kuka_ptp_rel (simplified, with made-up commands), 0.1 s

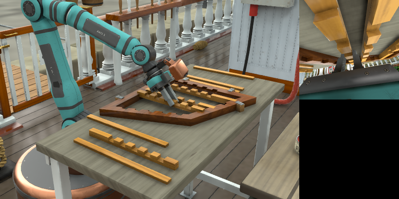R joints 13 -21 132 -14 29 20, 545 -139 34, 60 -26 -76, 40 92 0, 21. Camera 742 -1417 625, -20 89 -41, 98 22 -1

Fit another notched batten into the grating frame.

PTP_REL {A1 -0.03, A2 0.07, A3 0.19, A4 -0.15, A5 -0.24, A6 0.18}
GRIP(10.4)
